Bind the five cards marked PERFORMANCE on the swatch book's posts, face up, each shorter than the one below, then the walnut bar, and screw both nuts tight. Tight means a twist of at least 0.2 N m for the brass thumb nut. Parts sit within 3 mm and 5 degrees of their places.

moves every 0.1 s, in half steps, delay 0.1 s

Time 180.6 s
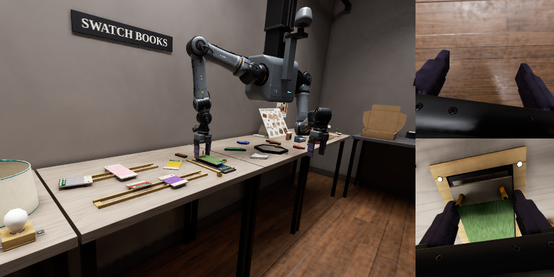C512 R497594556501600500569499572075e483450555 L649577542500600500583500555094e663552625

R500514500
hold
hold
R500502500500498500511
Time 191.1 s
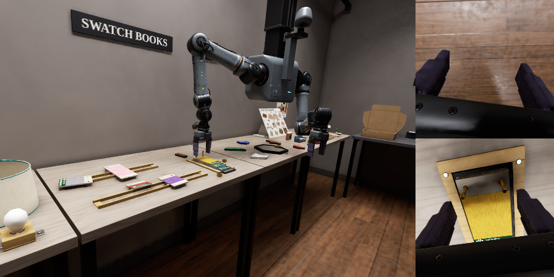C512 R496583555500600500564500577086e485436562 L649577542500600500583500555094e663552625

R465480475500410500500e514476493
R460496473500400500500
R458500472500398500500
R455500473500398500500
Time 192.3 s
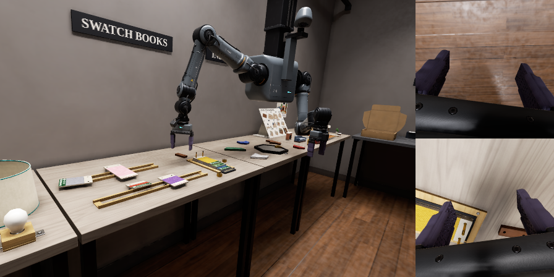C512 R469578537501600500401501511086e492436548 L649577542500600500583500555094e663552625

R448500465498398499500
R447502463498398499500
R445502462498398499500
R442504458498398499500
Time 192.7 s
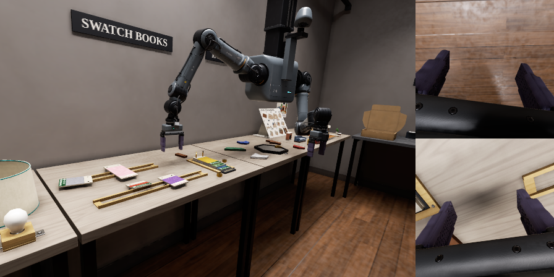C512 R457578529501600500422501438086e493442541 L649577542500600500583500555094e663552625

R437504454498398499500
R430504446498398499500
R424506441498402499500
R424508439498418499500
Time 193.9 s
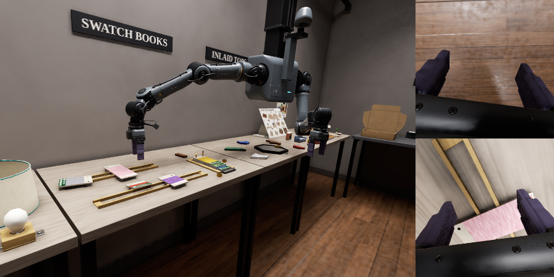C512 R424581503504600501551499414086e487480541 L649577542500600500583500555094e662552625

hold
B500498500
B502492500
B505480500
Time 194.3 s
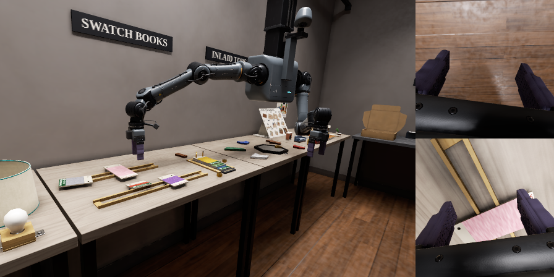C512 R423582503504600501550499414086e486480540 L648577541500600500583500555094e662552624

B507467500
B510456501
B512448501
B513443501
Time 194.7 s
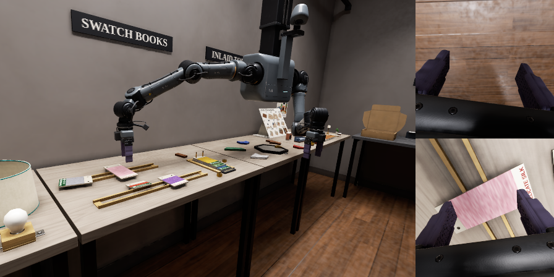C512 R410582488503600501551499414086e473480527 L635577527500600500583500556094e649552611

B513441501
B513442501
B512446500
B510452500
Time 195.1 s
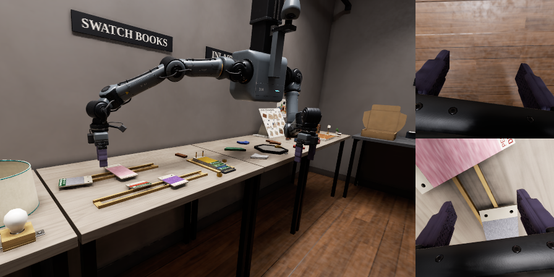C512 R392581469503600501551499414086e455480507 L617577508500600500583500556094e631552592

B508462500
B506473501
B503486501
hold
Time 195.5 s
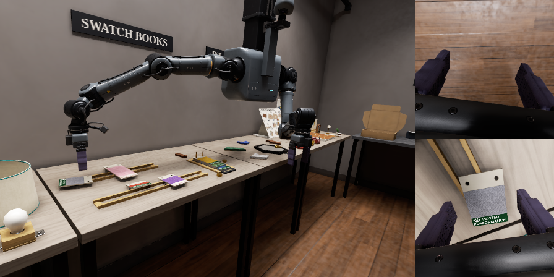C512 R383581459503600501551499414086e447480499 L608577499500600500583500556094e622552584

hold
hold
hold
hold
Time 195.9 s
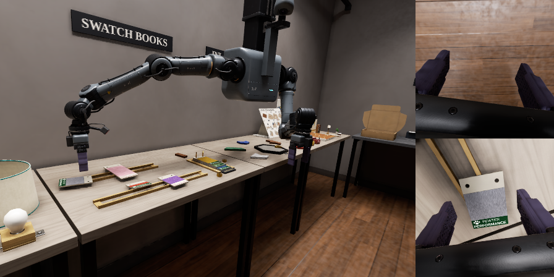C512 R384582460504600501551499414086e446480498 L609577500500600500583500556094e622552583

hold
hold
R497522501499500502500
R496544500498500504500
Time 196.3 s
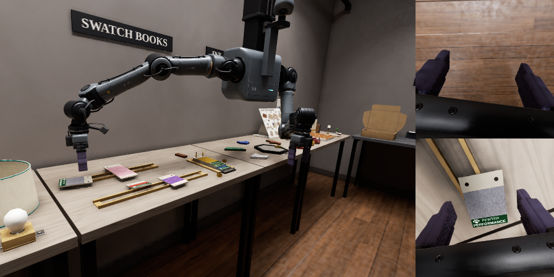C512 R383582459503600501551499414086e446480498 L608577499500600500583500556094e622552583

R498556504498500505500
R497554503498498505500
R496542500
R497528501
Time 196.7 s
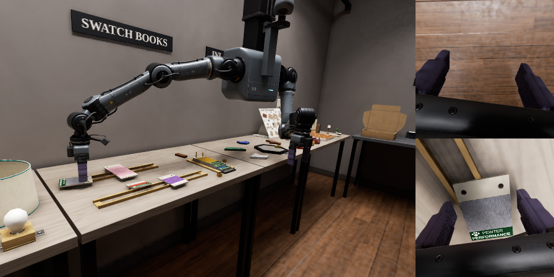C512 R382594460500600500552500414086e447491500 L608577499500600500583500556094e622552583

R498514499
hold
hold
R500500500497500501478
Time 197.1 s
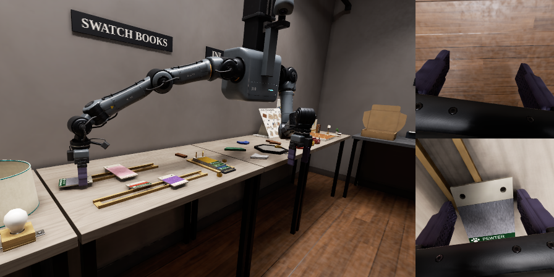C512 R382596460500600500552500414086e448494501 L608577499500600500583500556094e622552583

hold
R500500500500500500500
hold
hold
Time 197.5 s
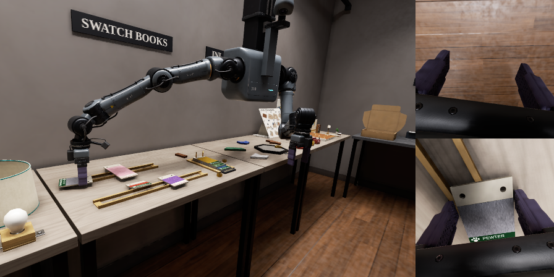C512 R382596460500600499552499414075e447493500 L608577499500600500583500556094e622552583

hold
R500498500
R500482500
R500462500
R498438499
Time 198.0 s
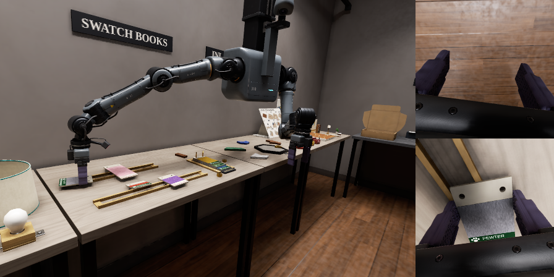C512 R382594460500600499552499414075e447487499 L609577499500600500583500556094e622552583

R500424500
R501434498
R502456501
R501478503
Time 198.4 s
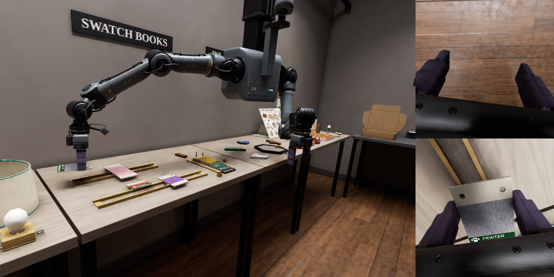C512 R382579460499600499552499414075e447474496 L608577499500600500583500556094e622552583

hold
R500500500
hold
hold
R500492500e500490500 L500492500e500492500
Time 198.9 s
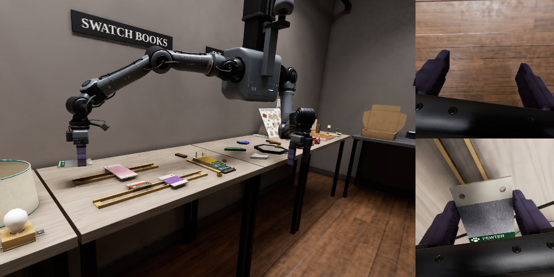C512 R382578460500600499552499414075e447473496 L608577499500600500583500556094e622552583

R500478500e500476500 L500478500e500478500
R499464497e500464500 L500466500e500464500
R498454499e500456500 L500456500e501458498
R500446500e501448498 L500446500e500456496
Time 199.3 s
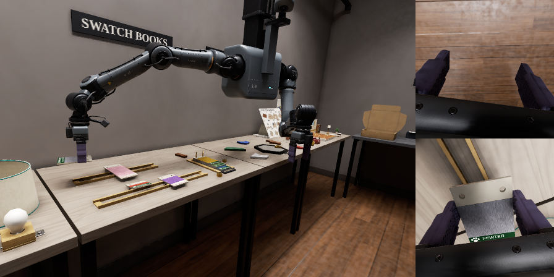C512 R382572460500600499552499414075e447465496 L608571499500600500583500556094e622545583

R502452501e500452500 L500450500e500458496
R500460500e500460500 L499458497e501460498
R500464500e499464502 L500464500e500460500
R500460500e500460500 L500460500e500460500
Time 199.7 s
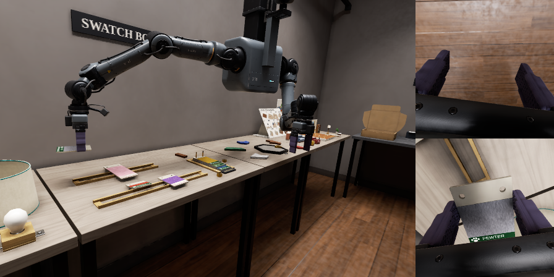C512 R382561460500600499552499414075e447456496 L608560499500600500583500556094e622536582

R500460500e500460500 L500462500e499460502
R500460500e500460500 L500460500e500460500
R500460500e500460500 L500460500e500460500
R500462500e499462502 L500462500e499460502
